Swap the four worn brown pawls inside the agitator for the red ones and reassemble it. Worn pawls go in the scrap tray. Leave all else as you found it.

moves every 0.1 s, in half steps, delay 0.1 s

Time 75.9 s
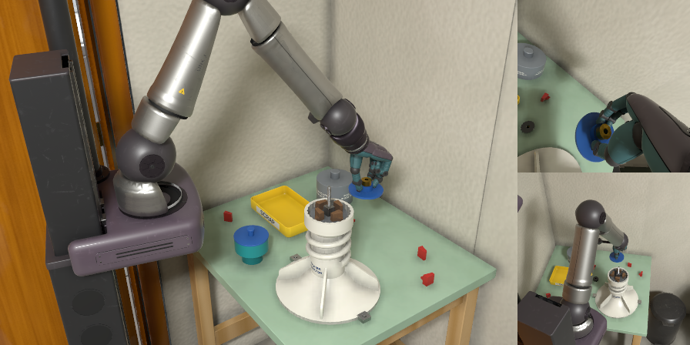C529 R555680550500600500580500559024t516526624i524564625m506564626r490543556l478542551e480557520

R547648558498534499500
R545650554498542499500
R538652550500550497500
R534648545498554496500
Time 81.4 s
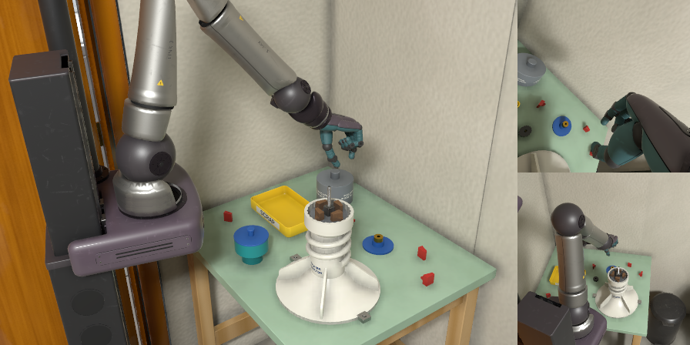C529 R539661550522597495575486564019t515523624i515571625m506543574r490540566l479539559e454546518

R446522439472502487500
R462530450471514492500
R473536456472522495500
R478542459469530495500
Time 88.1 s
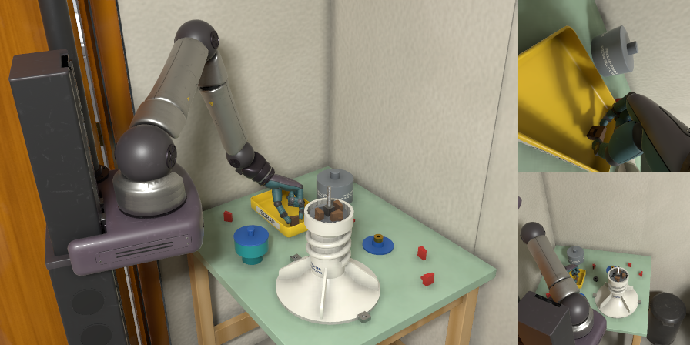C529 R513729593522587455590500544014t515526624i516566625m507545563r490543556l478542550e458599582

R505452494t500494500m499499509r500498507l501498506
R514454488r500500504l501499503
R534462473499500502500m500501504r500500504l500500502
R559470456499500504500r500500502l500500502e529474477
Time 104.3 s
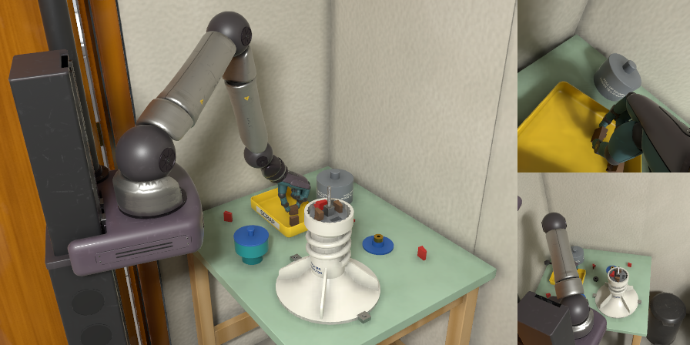C529 R513728607500600500587500549011t515528624i515562626m507545562r490543556l478542551e477592571

R500500497t500499500i500501500
Rt500498500i500502500
R498498496t500496500i500504500
R498484496t500489500i500513500m500499503r500498502l500499502
R498466496m500499504r500497504
R504442498499498502500t501495500m500498508r500498507l501498505
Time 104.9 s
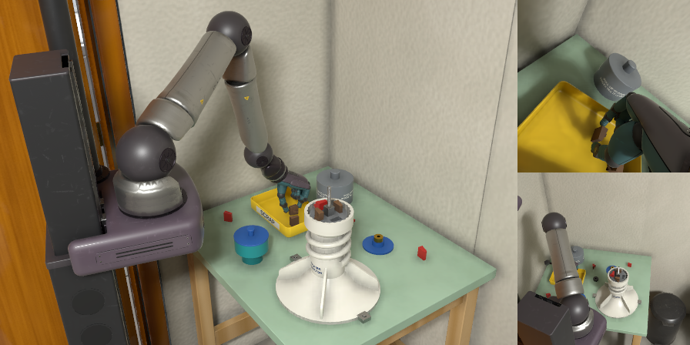C529 R513728607500600500587500549022t515521624i515570626m507544564r490542557l478541552e477592571

R512422501495494506500i500502500m500499507l501499503
R536412498488486513500t500501500m500500506r500500504
R567408496480478520500m500501504r500500502l501499503
R601414486475470524500r500500502
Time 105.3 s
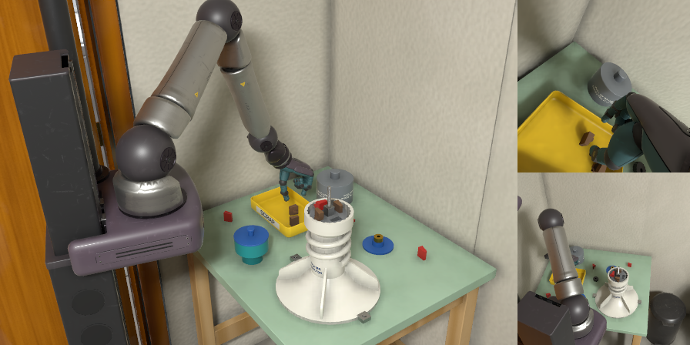C529 R516717607496600496585505552026t515518624i515575626m507543572r490540563l479540556e473584568

R625426477472462525500r500500502
R638444459472456519500l500500502
R641464441473452513500r500500501
R639480427479448505500e599528458
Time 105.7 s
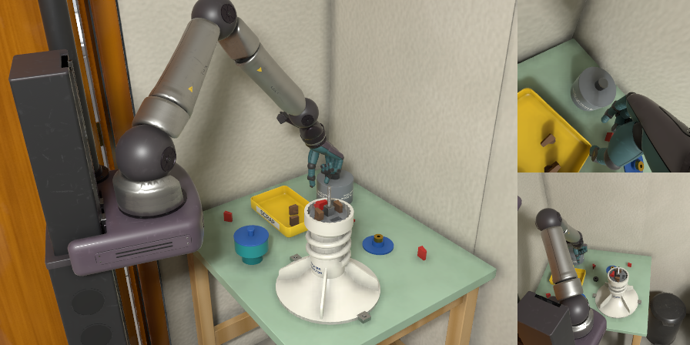C529 R535706603487597480571523566027t515518624i515575626m507544574r490540566l479539559e470582568

R634492417484444498500
R630502409491440491500
R624510402498436489500
R619518393506432485500
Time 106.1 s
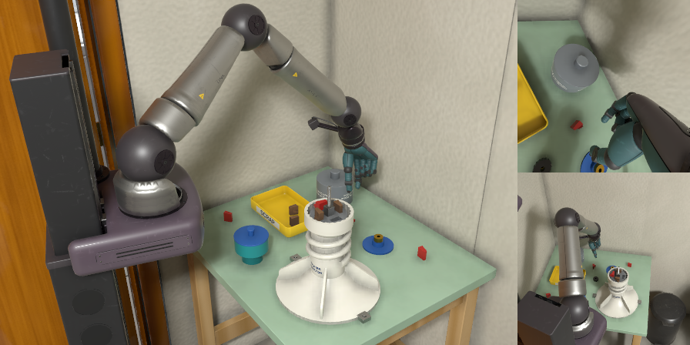C529 R556705590496595468549530582027t515518624i515575626m507544574r490540566l479539560e486586560

R613522387512428484500
R607528382517426483500
R603532377524422483500e612564317
R596540377529418487500
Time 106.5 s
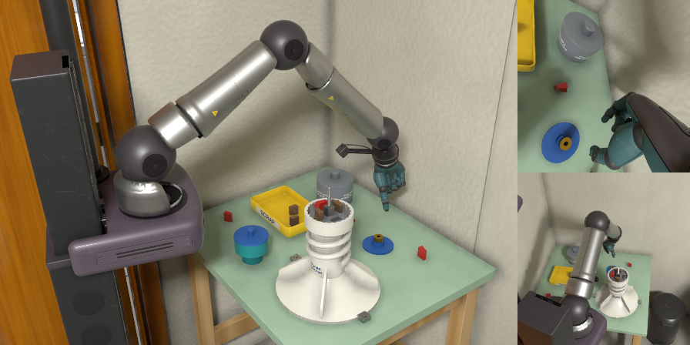C529 R575709573514596475516522596027t515518624i515575626m507544574r490540566l479539560e506590538

R590546378533416489500
R574552391531422491500
R556552412529432494500
R533552440522450496500
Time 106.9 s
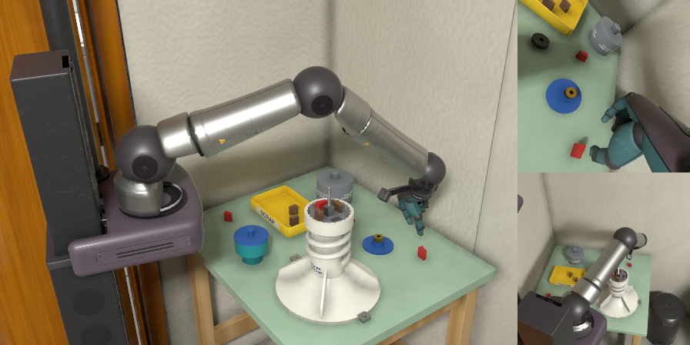C529 R589716557525597500474507596027t515518624i515575626m507544574r490540566l479539560e520605512

R516550467514470498500
R503540485
R499524494
hold
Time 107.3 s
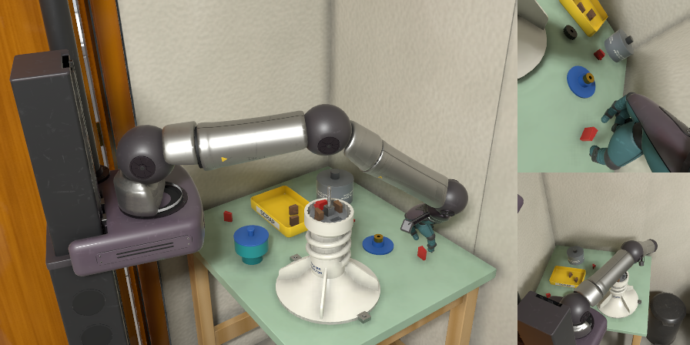C529 R592724551525596512458500591027t515518624i515575626m507544574r490540566l479539560e524622505

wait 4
R497498500
hold
R497498500
hold
hold
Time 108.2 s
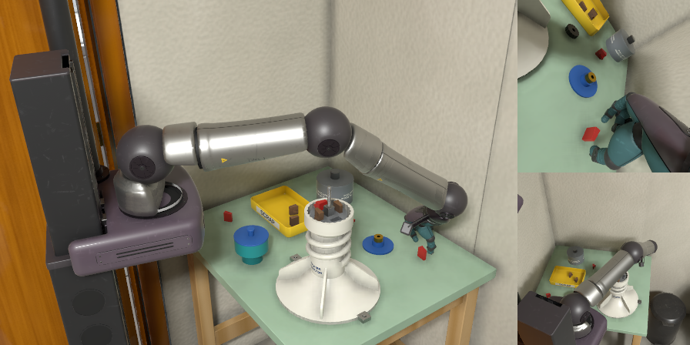C529 R592725551525596512458500591027t515518624i515575626m507544574r490540566l479539560e524623505

R498508499500498500500t500505500i500494500
R498516499500496500500
R498524499500494500500t500505500i500494500
R498524499t500504500i500493500
R501518498t500504500i500493500
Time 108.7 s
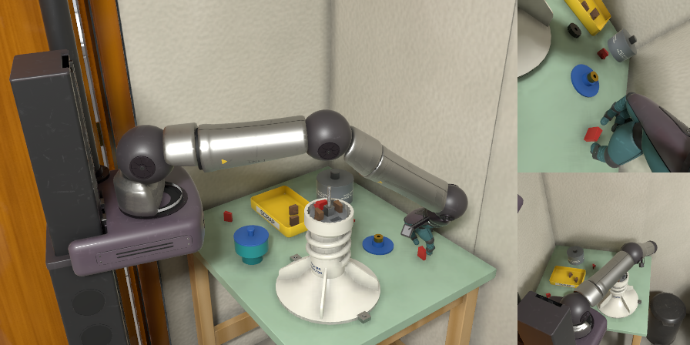C529 R592727552525596512456500590020t515522624i515570626m507544574r490540566l479539560e524626505

R498512499t500504500i500493500
Rt500505500i500493500
Rt500505500i501493500
R498500499t500505499i501494498
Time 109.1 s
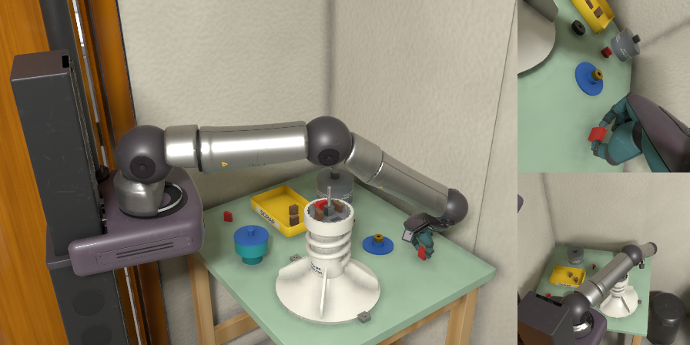C529 R592729551525596512455500589012t515526625i515562626m507544574r490540566l479539560e525628506

Rt501512497i502487495m500500498r500500498l500500498
Rt502520494i503481492m500500497r500500497
Rt502521493i503481492l501500497
R498494499t503522493i504480492m500500497r500500497l501501497
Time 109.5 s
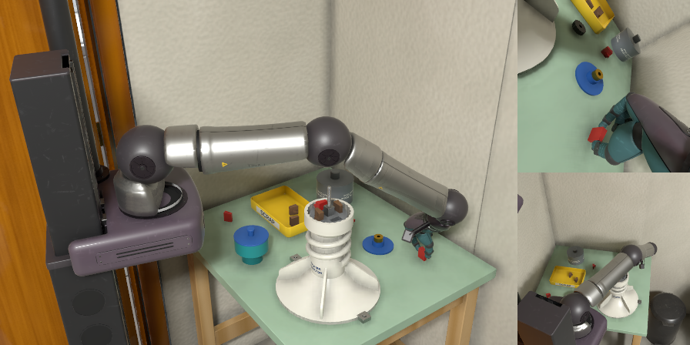C529 R592730551525596512455500589010t515527625i516560625m507544572r490540564l479539558e525629506

R498476499m500500497r500500497
R498452499500504500500t502521494m500500497l500500498
R495414496498516499500m500500497r500500497l500500498
R486384492496534499500
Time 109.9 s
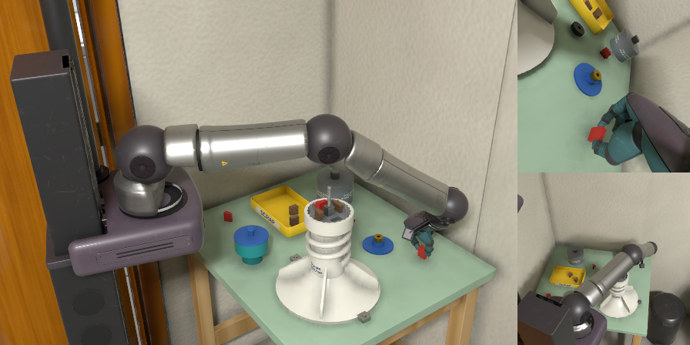C529 R592727551525596512456500590010t515528624i518560626m507544569r490540561l479540555e525626505

R472360485491554499500t504521493m500500497r500501497l500501498e457314488
R458352477490572500500
R443356466489586502500t505521494m500500497r500501498l500501498
R429364454490596503500
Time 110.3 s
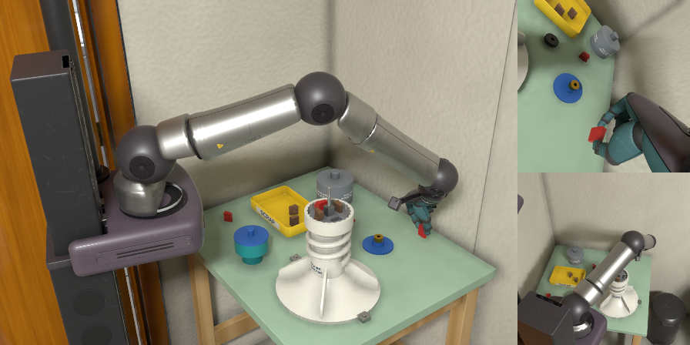C529 R589708550527596503478503597010t514528624i518560626m507544565r490541558l479541553e519601503

R414374448493600503500
R403384443496600502500t505521494i501479492m500501499r500501499l500501499
R391392436500600500500
R382400435504596495500
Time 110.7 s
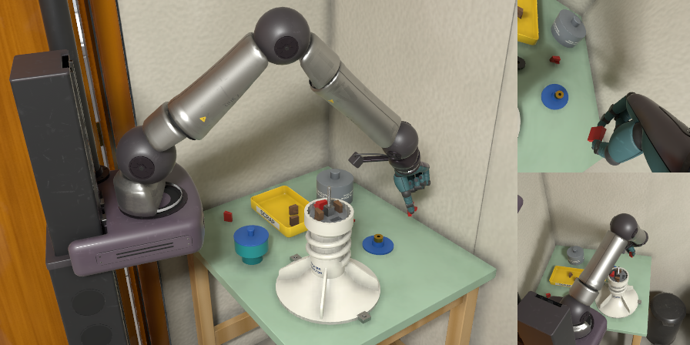C529 R578687542523596486529507595010t515528624i518560626m507544563r490541557l478541551e502572504

R371410432506590492500r499501499
R364420432506582492500
R356436433505564494500
R355450438502546494500
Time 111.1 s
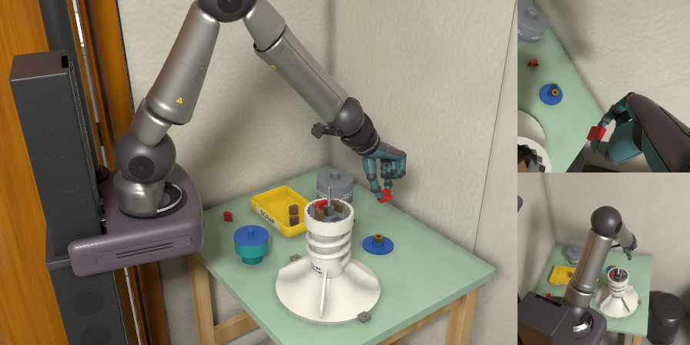C529 R559672531517596478572503569010t518528624i517561626m507545563r490543556l478542551e478554504

R368474447501526496500
R391500456
R427526472
R458542482
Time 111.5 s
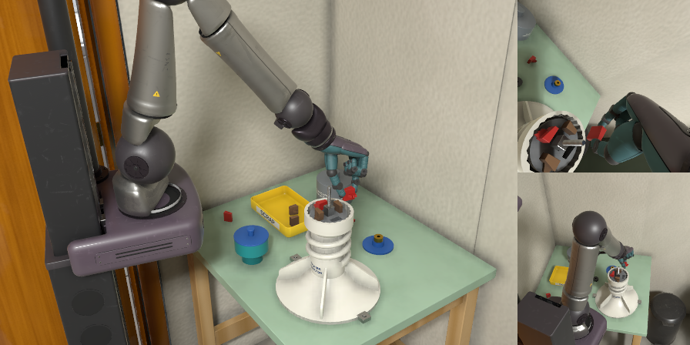C529 R538666523515596476585500553010t518528624i517561626m507545563r490543556l478542551e458546499

R482548494e550520445
R494546498
R497532500
hold
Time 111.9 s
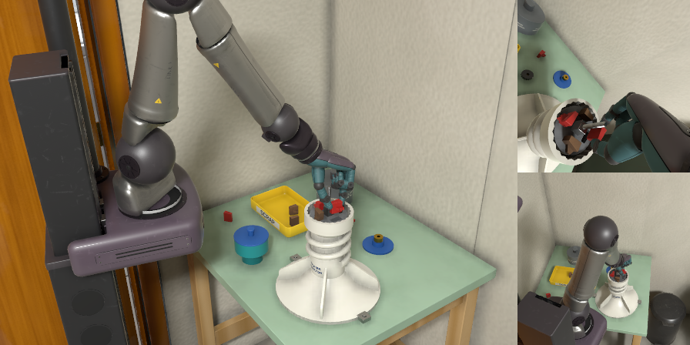C529 R533673521515596476585500553010t518528624i517561626m507545563r490543556l478542551e463548491

hold
hold
hold
Rt501521493
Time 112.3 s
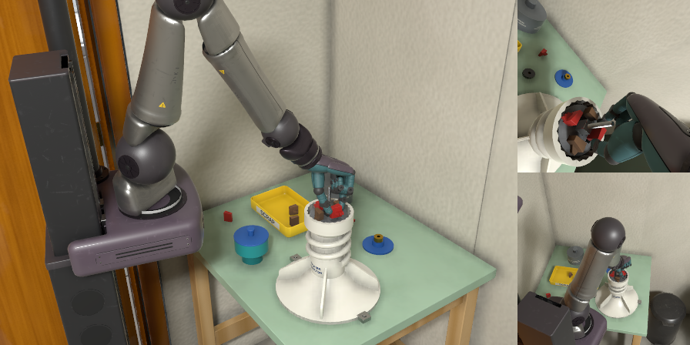C529 R533675521515596476585500553010t518528624i517561626m507545563r490543556l478542551e466550488

hold
hold
R500500497
hold
hold
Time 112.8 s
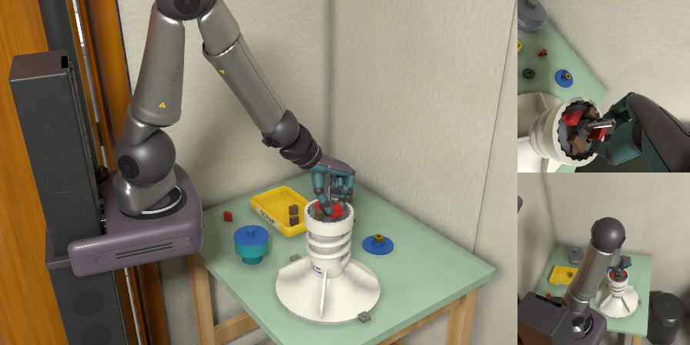C529 R533675521515596476585500553010t517528624i517561626m507545563r490543556l478542551e466550488

hold
hold
R500500497494500501500
R501502496492500501500
R501504496
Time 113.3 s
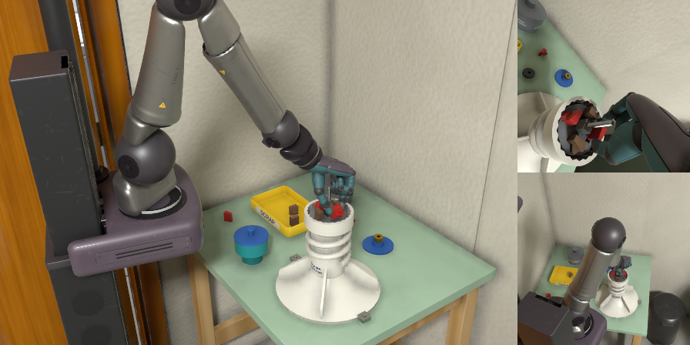C529 R533675520515596476585500553010t517528624i517561626m507545563r490543556l478542551e466550488

R501506496494500501500
R500510497
R498512499
R498512499
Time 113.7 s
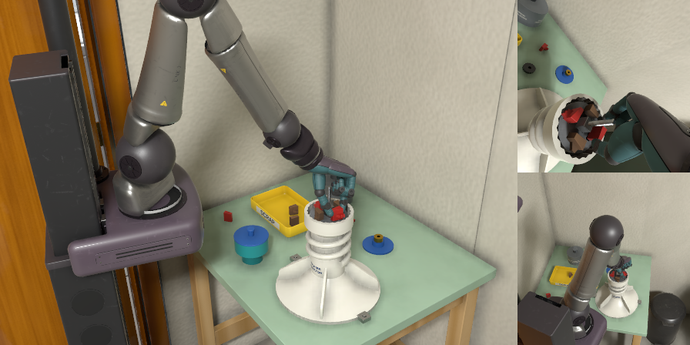C529 R533676520514595472585503553010t517528624i517561626m507545563r490543556l478542551e467550491

R498512499
R498508499
hold
hold
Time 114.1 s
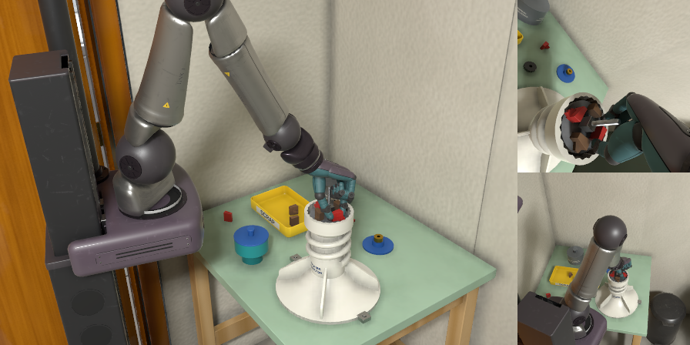C529 R533678520514595472585503553010t517528624i517562626m507545563r490543556l478542551e470551490

hold
Rt501515496i501483494
R498498499t501505499i500494498
R498496499t500499500i500501500
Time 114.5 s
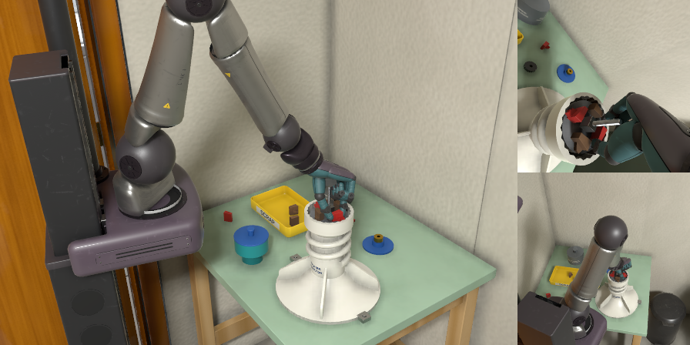C529 R533679520514595472585503553010t517528624i517562626m507545563r490543556l478542551e470551489

R498492499t500497500i501503500
R498476499t500495500i500505500
R498462499501502498500t499491500i499511499m500499505r500500503l500498504
R498458499508520499500t499494500i499509499m500499506r500499504l500499503
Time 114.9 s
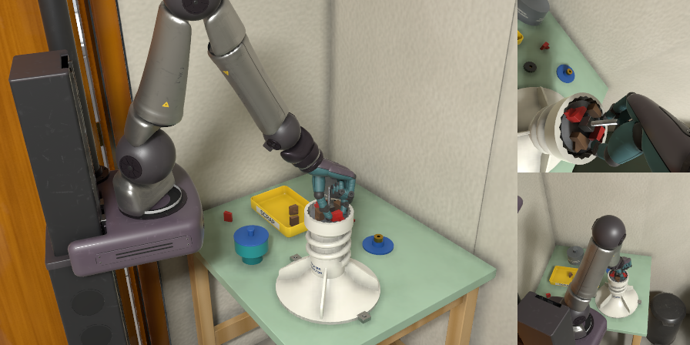C529 R533677520514595472585503553017t516524624i517566626m507545563r490543556l478542551e469551490

R496466499517544497500t499499500i499505499m500500506r500498507l501498506
R492480501526568494500i499500500m500500506r500499504l501500503e482492522
R488490503529584491500m500499505r500501504l500500503e499498514
R483496503529594491500r500500502l500500502
